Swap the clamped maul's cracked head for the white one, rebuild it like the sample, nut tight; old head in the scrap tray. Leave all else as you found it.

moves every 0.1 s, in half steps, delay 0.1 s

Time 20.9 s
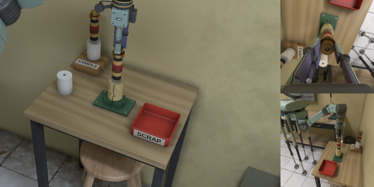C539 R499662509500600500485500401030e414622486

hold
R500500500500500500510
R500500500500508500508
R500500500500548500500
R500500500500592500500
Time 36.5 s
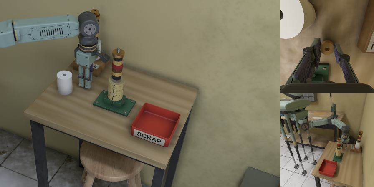C539 R471720530500600500535500594030e387665499

R500512500
R500506500
hold
hold
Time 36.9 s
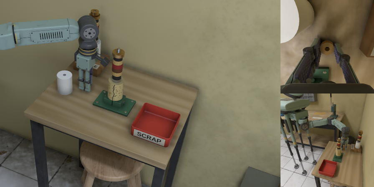C539 R471722530500600500535500594030e387665499

R500502500500500500511
hold
hold
hold
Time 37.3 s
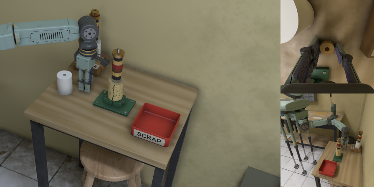C539 R471722530500600500535500594041e387666499

R500494500
R500484500
R500466500500500500512
R500444500
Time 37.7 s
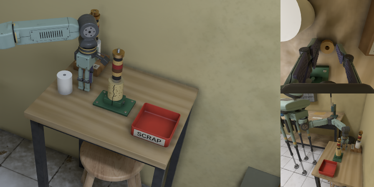C539 R471718530500600500535500594041e387664499

R505424496500504500500
R511408490500510500500
R518400485500518500500
R526402481500524500500e530432490
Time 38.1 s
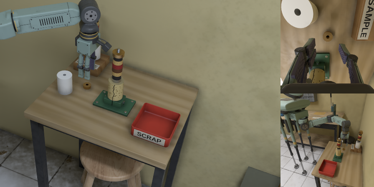C539 R473699528500600500542500591053e390654498

R534406476500530500500e533432488
R539406470500536500500
R543410465499542502500
R549416462500544500500
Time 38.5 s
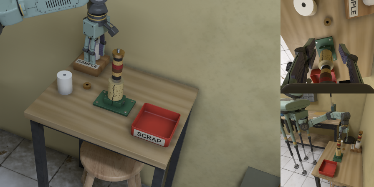C539 R481679522500600500564500577053e398641496

R553418460500548500500
R554420458500550500500
R550430461500548500500
R545442465500542500500
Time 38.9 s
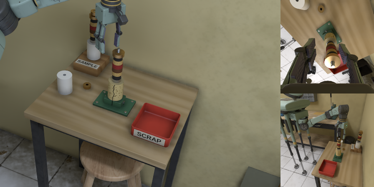C539 R493662513500600500588500548053e412634492

R535466474500532500500
R526488481500524500500
R515516488500514500500
R505540496
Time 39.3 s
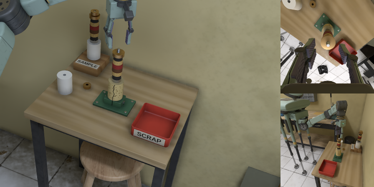C539 R499658509500600500595500531053e418633491

R500546500
R499534502500500500500
R500522500500500500460
R500510500500500500460
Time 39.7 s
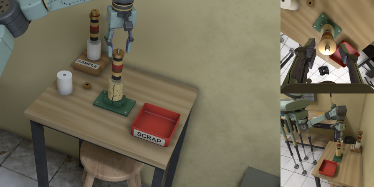C539 R499666509500600500595500531053e416637493

R500502500500500500460
R500500500500500500460
R500500500500500500460
R500500500500500500490
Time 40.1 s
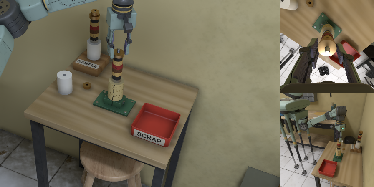C539 R499666509500600500595500531041e416637493

R500498500500500500490
R500498500500500500490
hold
hold
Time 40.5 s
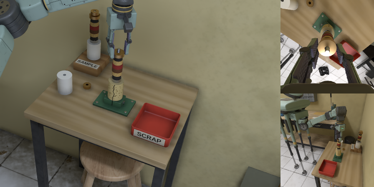C539 R499666509500600500595500531040e416637493

R500500500
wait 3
R500488500
R500476500
R500456500
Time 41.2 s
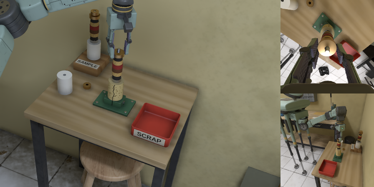C539 R499666509500600500595500531040e416636493

R499442497
R496444491500506500500
R494458482500512500500
R488488469500520500500
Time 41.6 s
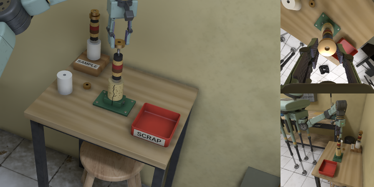C539 R499654507500600500596500528040e419630490

R482514456500528500500
R479534450500532500500
R480548448500534500500
R481560446499534502500
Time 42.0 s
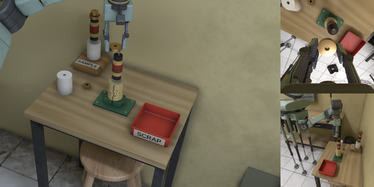C539 R495658498500600501600500507040e411634493

R480568445497536501500e461516509
R480576448497534501500e460514508
R480584452499532502500
R483590459497528501500
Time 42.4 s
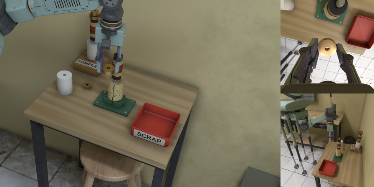C539 R491674486500600501598500481040e404640495

R486594466498522499500
R489594472500518500500
R492598479500514500500
R495600485500510500500
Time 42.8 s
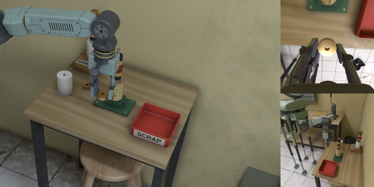C539 R488695479500600501594500465040e401651498

R495598490500506500500
R497586493500504500500
R499570497
R498548499
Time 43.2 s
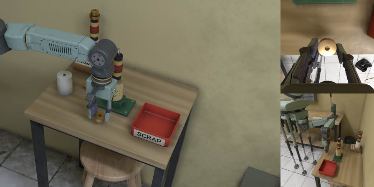C539 R487715477500600501592500460040e400661500

R498530499
R500518500
R502512501
hold
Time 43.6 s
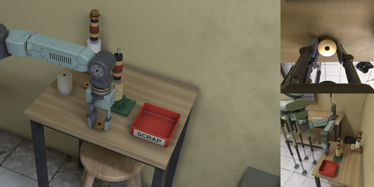C539 R487722477500600501592500461040e400663500

R499502502
hold
hold
R500500500
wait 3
R500500500500500500511
hold
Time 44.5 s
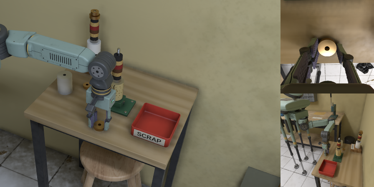C539 R487722477500600501592500461040e400663500

hold
hold
hold
hold
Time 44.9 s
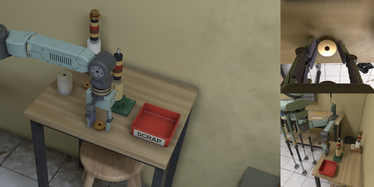C539 R487722477500600501592500461051e400663500

R500496500
R500488500
R500472500500500500497
R499448502
R501428503
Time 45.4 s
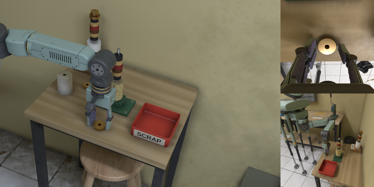C539 R487718477500600501592500461049e400660500

R503412507500502500500
R504402509499506502500
R505398515499508502500
R510398522500508500500e511442486
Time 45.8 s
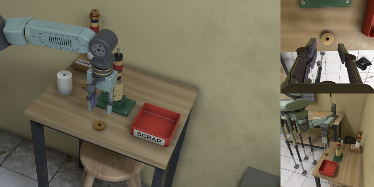C539 R488698479500600500591501458048e401650498

R512404531500512500500e508428479
R516406538500516500500e514438481
R520410548500518500500
R523418559500522500500
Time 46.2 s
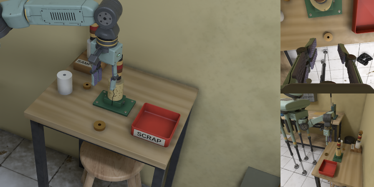C539 R491676486500600500586500449048e405637494

R526426565500526500500
R526434568502528501500
R525446567502526501500
R522462560502522501500
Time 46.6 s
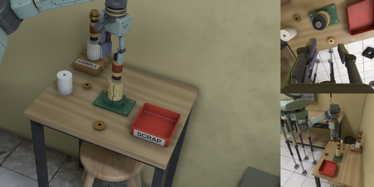C539 R496660500500600500575500433048e414633492

R517486548503518499500
R512512531503512499500
R505538515
R502558504
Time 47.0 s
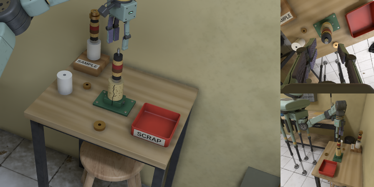C539 R499659509500600500566500425048e418635492

R500568500
R499572502
R499570502
R500560500
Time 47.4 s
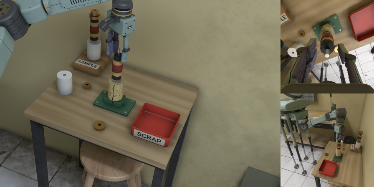C539 R499674509500600500567501425048e414642495

R500542500
R500524500
R500510500
hold
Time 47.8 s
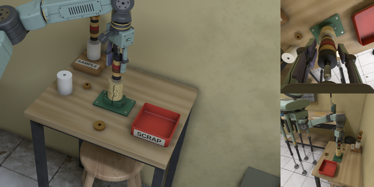C539 R499682509500600500567501425048e413645497

R500500500500500500460
R500500500500500500460
R500500500500500500460
R500500500500500500460
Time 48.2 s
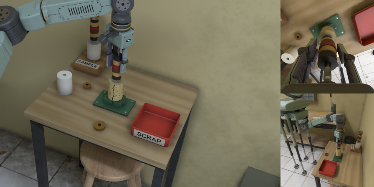C539 R499682509500600500567501425038e413645497

R500500500500500500490
R500500500500500500490
R500500500500500500490
hold
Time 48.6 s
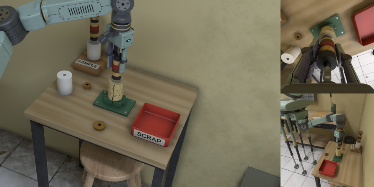C539 R499682509500600500567500425035e413645497

hold
hold
R500488500
R500474500
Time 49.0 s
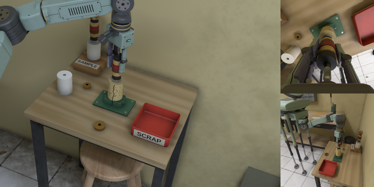C539 R499682509500600500567500425035e413645496

R500450500
R500432500
R500416500
R500414500
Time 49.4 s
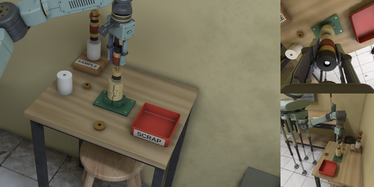C539 R499670509500600500567500425035e416638494

R498422499
R495434497
R484464492
R471492487
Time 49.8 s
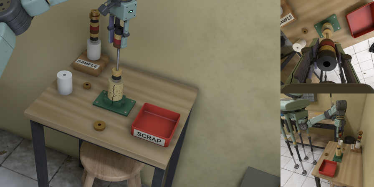C539 R498654508500600500567500425035e418631491

R460520485
R457538483
R458548481
R459550482
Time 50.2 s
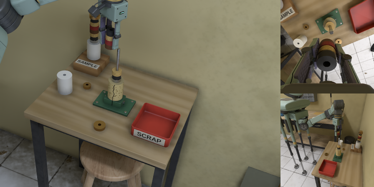C539 R490659505500600501567501425035e406635493

R461552483
R463552484e447510502
R465552485e445496494
R465554485e450506497
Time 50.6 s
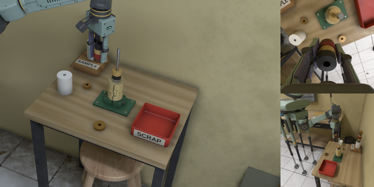C539 R481671501500600501567501425035e395638494

R466556486e454522502
R468556487
R471558487
R472558488
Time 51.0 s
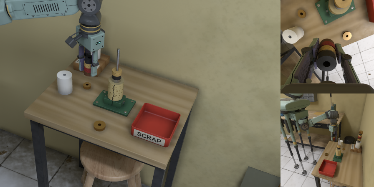C539 R474683498500600501567501425035e385644495

R476558490
R476562490
R480562490
R482562491
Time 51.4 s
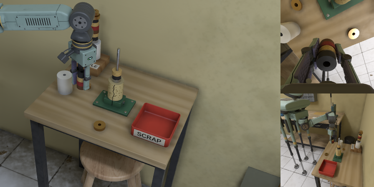C539 R469696495500600500567501426035e379651495

R484562495
R486564496
R493564496
R495562497
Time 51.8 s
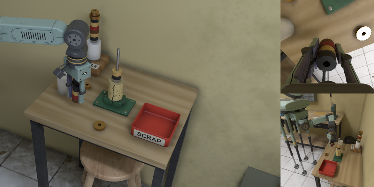C539 R466711494500600500567500425035e376658495

R498548499
R500536500
R500522500
R498514499
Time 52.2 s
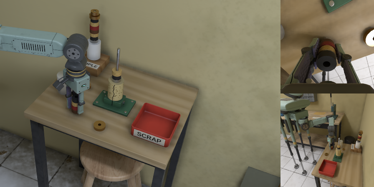C539 R465721494500600500567500425035e375662496

hold
hold
hold
R502502501500500500511
hold
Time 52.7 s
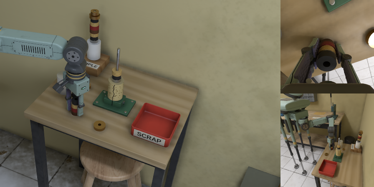C539 R465722493500600500567501425035e375662496

hold
hold
hold
hold
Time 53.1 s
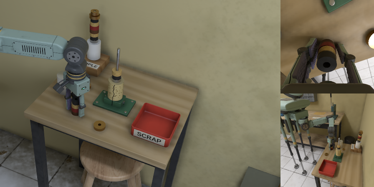C539 R465722494500600500567501425046e375662496

R500494500
R498482499
R498464499
R500442500
R502422501500500500524
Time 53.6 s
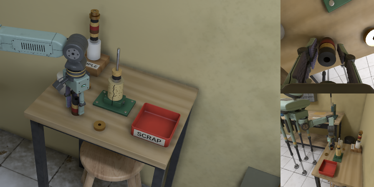C539 R465716493500600500567501425046e375658495

R505408503501500498500
R517410506507500493500
R534424509515500483500
R545444514520500475500
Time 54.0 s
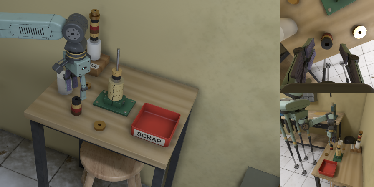C539 R468697494504600504567501425065e376650494

R552466515523500474500
R555482518524500473500
R555488518524500473500
R556494520524500473500
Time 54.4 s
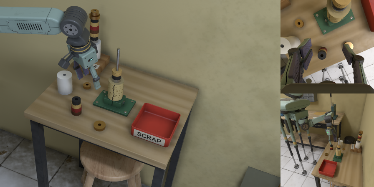C539 R479690498523595522567501426070e377649494

R560500521525502471500
R558512524520502475500
R551528524514500481500
R541542525509500489500
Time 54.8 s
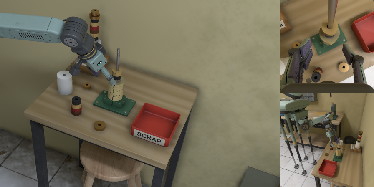C539 R492691503540584536566500425070e379653496

R530548523
R522544521
R515532514
R509520508
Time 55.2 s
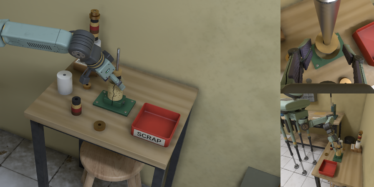C539 R498700508542582538566501425070e383658497

hold
hold
hold
R500500500500500500460
R500500500500500500460
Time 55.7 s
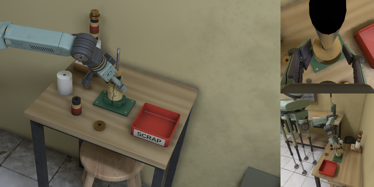C539 R499702509543582538566501425070e383658497

R500500500500500500460
R500500500500500500460
R500500500500500500460
R500500500500500500490
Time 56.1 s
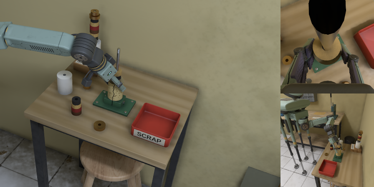C539 R499702509543582538566501425055e383658497

R500500500500500500490
R500500500500500500490
hold
hold
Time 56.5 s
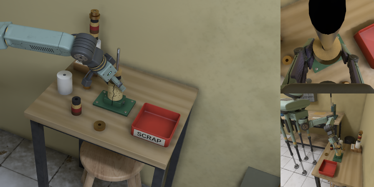C539 R499702509543582538566501425055e383658497

hold
hold
R500490500
R500476500
R500450500
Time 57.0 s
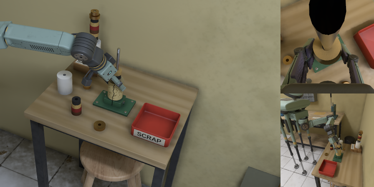C539 R499700509543582538566501425055e383657497

R500430500
R500416500
R500412500e509464494
R500408500
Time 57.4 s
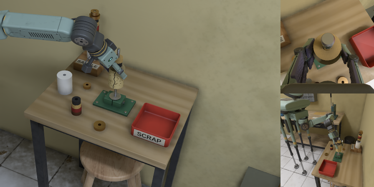C539 R499683509543582538566500425055e384649496

R500412500
R501412498
R501408498
R500410500
